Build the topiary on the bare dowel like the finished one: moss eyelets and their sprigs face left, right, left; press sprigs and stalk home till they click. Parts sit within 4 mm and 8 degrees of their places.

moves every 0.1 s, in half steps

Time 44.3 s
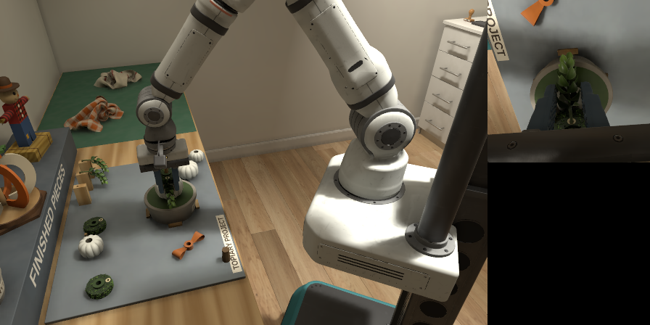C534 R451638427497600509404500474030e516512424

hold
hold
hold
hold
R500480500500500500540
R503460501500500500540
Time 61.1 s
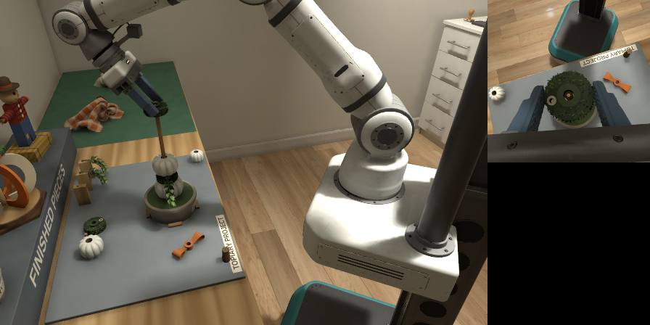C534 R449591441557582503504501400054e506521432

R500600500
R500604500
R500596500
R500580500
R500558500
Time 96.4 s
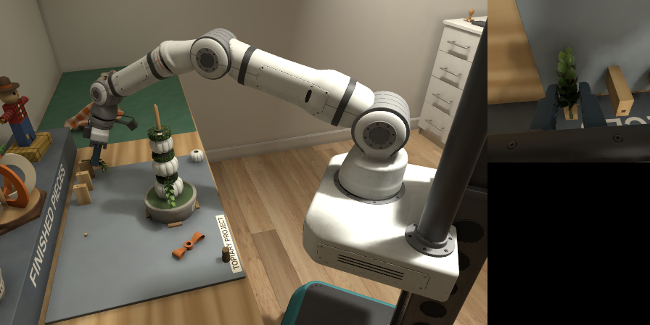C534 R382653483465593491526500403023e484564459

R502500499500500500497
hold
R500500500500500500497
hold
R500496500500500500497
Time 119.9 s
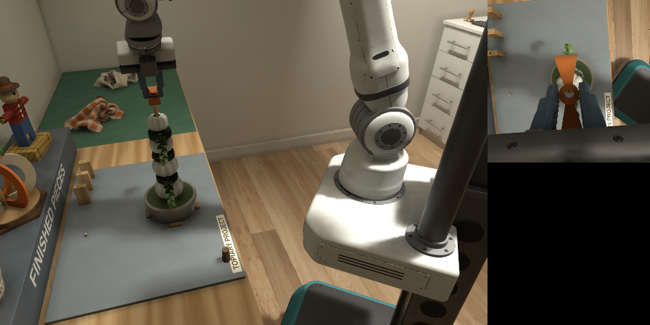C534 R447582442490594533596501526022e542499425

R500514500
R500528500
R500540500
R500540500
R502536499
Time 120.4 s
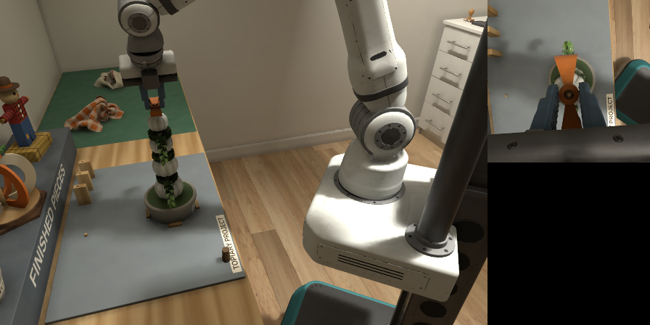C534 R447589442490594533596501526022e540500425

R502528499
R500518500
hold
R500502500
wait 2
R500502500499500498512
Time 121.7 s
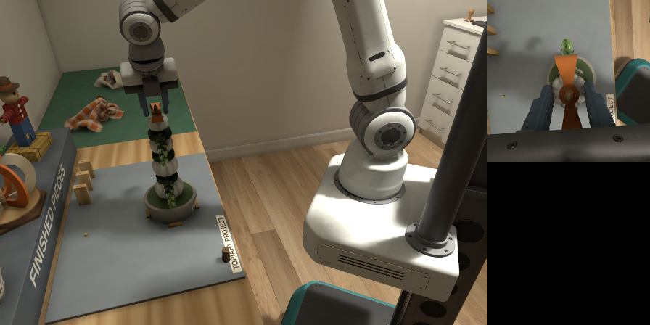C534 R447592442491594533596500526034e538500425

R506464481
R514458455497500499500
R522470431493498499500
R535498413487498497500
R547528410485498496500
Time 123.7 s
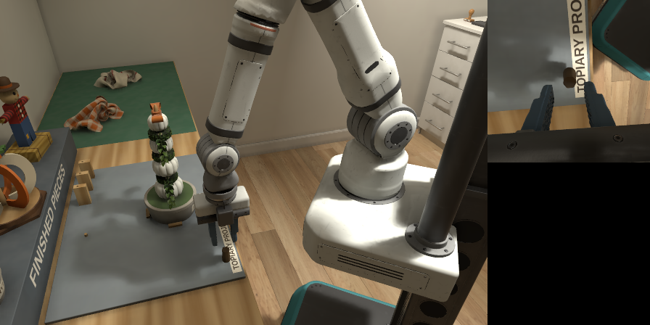C534 R486652396500600501597500526034e523509408

hold
R500500500
hold
hold
R500524500500500500495
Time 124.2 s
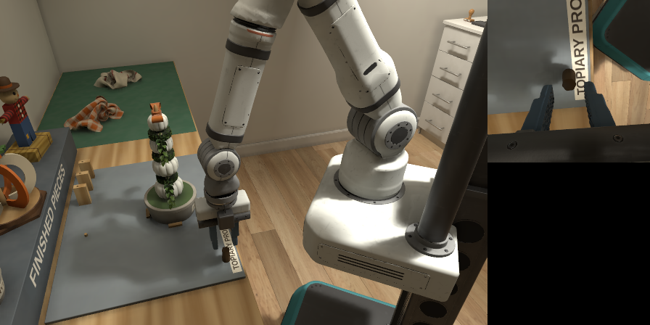C534 R486654396500600500597500526034e522510408

R501546502
R500554500
R500544500498500501500
R502526499
hold
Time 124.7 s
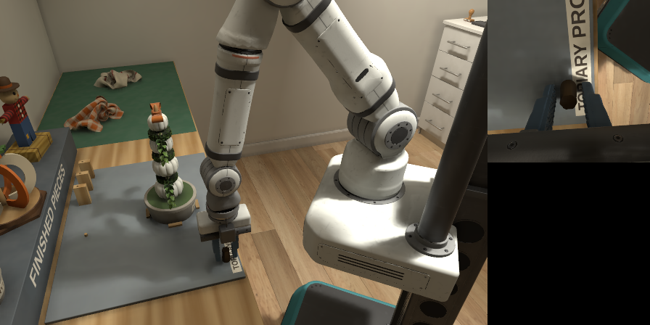C534 R487664396500600500597500526029e513517405

hold
R500498500
hold
R500500500500500500480
hold
hold
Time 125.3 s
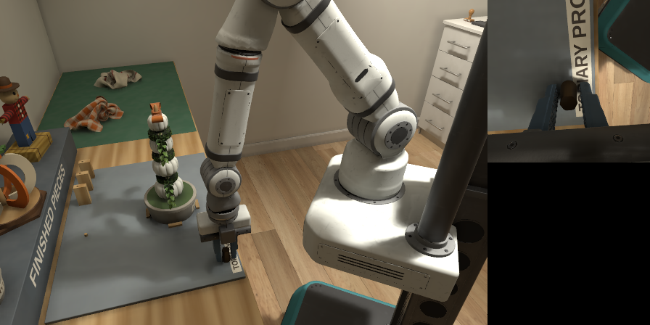C534 R486664396499600500597501526020e513517405

hold
hold
hold
R500488500
R498470501
R496444506
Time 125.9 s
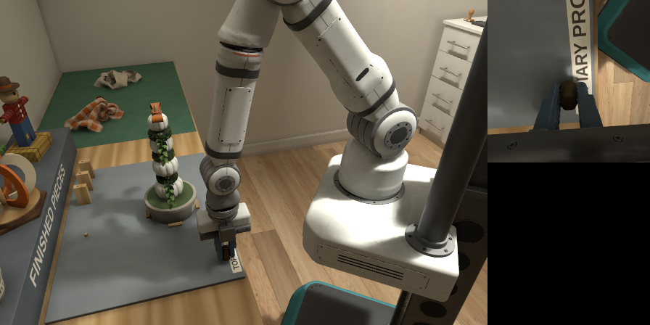C534 R486662396499600500597501526018e515515406

R493422512
R486406522
R478398533
R473398540
R470400544
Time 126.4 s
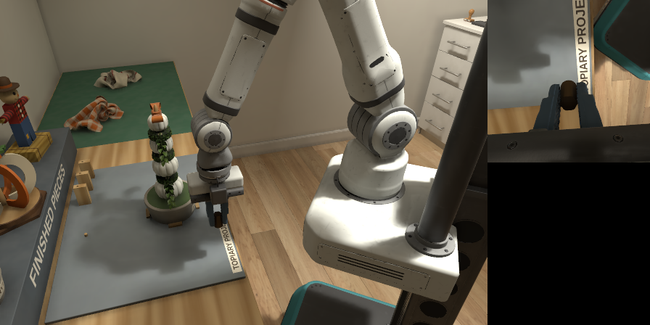C534 R482639402499600499597501526018e532503415

R471402545
R469402546
R467402547
R467402547
R470402548499498498500
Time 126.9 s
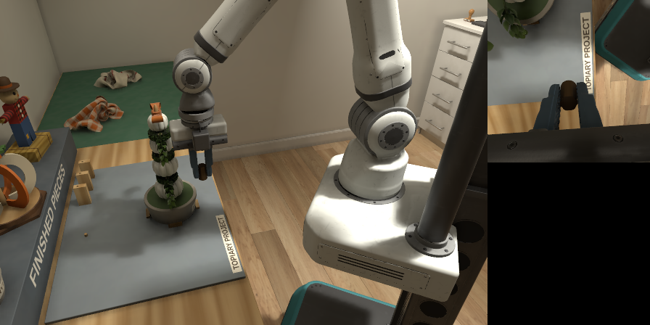C534 R475614413499600500597501526018e547497423

R470404548
R467406550
R461410552
R451416555
R442424560
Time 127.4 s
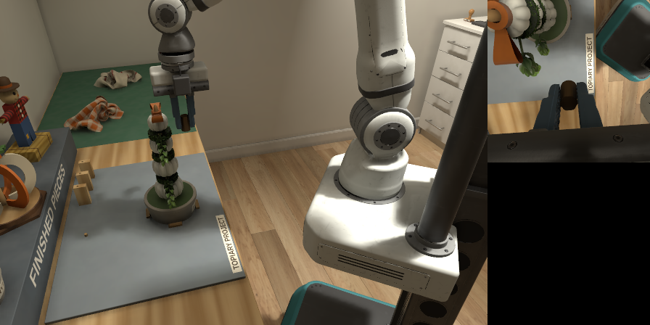C534 R466591426500600499596500526018e551496426

R434440561
R428460562
R433478553503502501500
R446492540
R469498522
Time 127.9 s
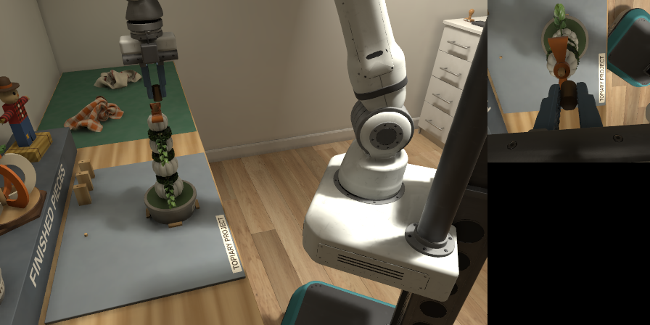C534 R449581440500600500597500526018e539500430

R487500511
hold
hold
hold
R501512497
R501524497
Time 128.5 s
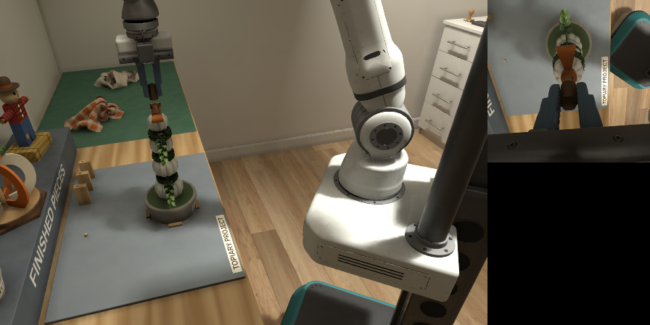C534 R448582441500600500597500526018e537501430

R500532500
R500530500
R500526500
R500520500
R500518500
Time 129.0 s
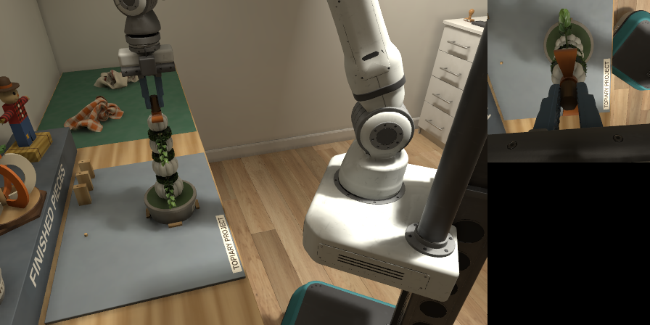C534 R448588441500600500597500526018e536501430

R500522500
hold
hold
R500508500499498498500
R500498500
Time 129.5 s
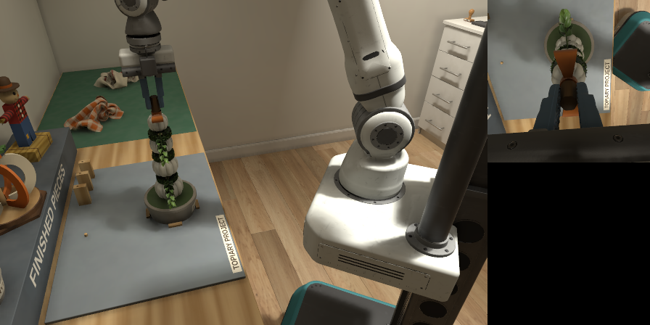C534 R448588441499600500596501526018e536501431

R500494500
hold
hold
R502494499500500500523
hold
hold
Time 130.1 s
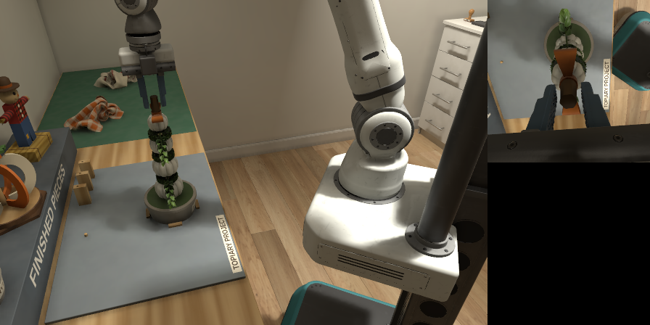C534 R448588441499600500596501526032e536501430

R500500500
hold
hold
R500496500
R500482500
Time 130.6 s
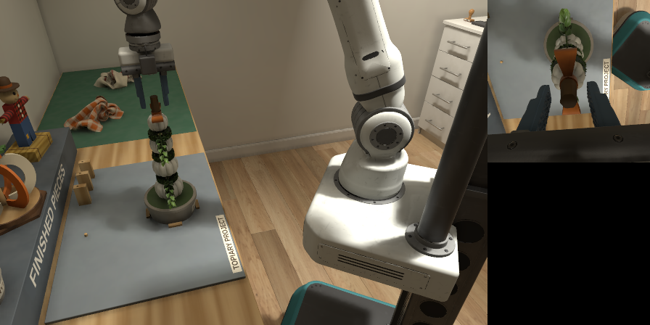C534 R448587441500600500596500526041e536501431

R500462500
R501438502
R499422507
R494422528
R487432546
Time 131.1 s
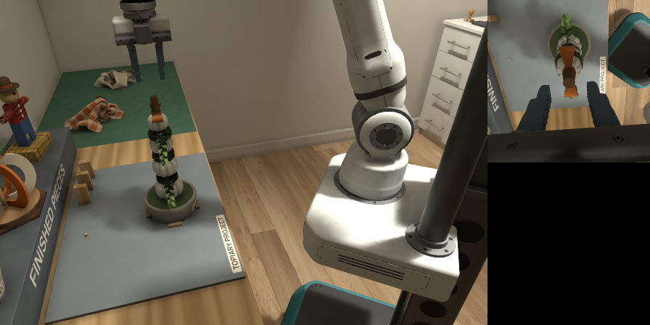C534 R447571445499600500596500526041e539500431

R483444562
R483450566
R487458555
R489470541
R494484521
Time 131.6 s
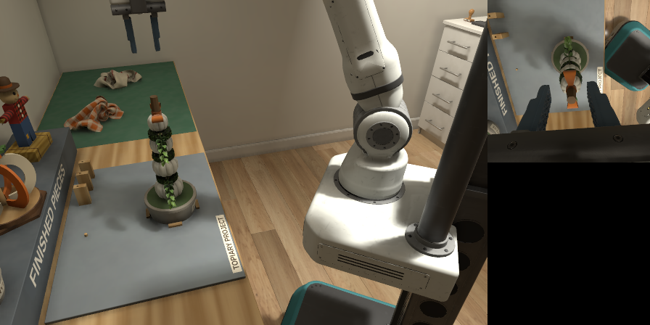C534 R443560458500600500596500526041e534502435

hold
hold
R500500500
hold
hold
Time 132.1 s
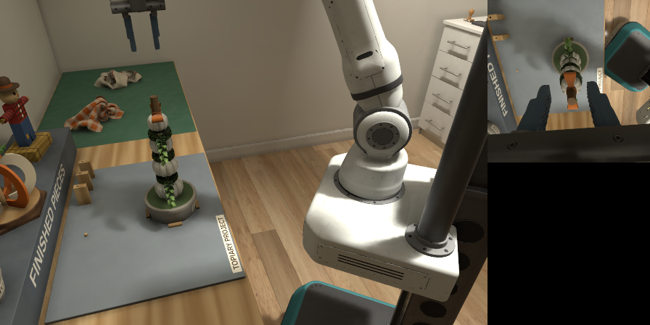C534 R443560458500600500596500526041e534503436

hold
hold
hold
hold
hold
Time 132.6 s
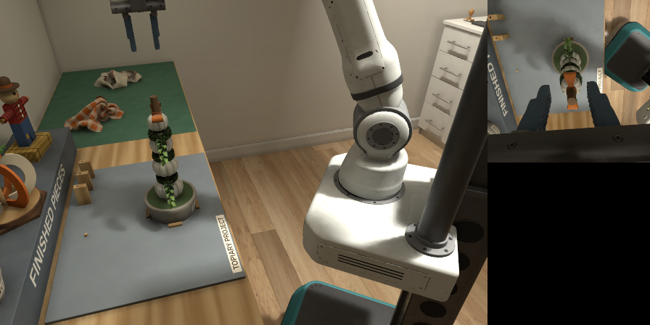C534 R443560458500600500596500526041e534503436

done
